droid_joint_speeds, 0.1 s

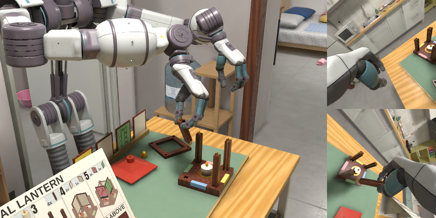R joints 103 34 -96 93 54 -92 57, 771 -173 226, -13 -41 -90, 99 -12 -9, 11, tips 21 42 153, 33 74 154, 9 74 155. L joints 75 44 -57 105 49 -86 50, 741 179 231, -2 -1 -100, -100 1 2, 27, tips 21 -35 154, 33 -82 154, 9 -82 154. Torso joints 559. Base. Camera 1347 -1025 734, -55 72 -41, 80 60 -1

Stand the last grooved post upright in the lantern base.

[0.06, -0.15, -0.34, 0.01, -0.38, 0.06, -0.21, 1.00, 0.000, 0.000, 0.000, 0.000, 0.000, 0.000, 0.000, 0.000, 0.000, 0.01, 0.03, 0.01, 0.04, -0.02, 0.03, 0.00, 0.78, 0.000, 0.000, 0.000, 0.000, 0.000, 0.000, 0.000, 0.000, 0.000, -0.006, 0.000, 0.000, 0.00]
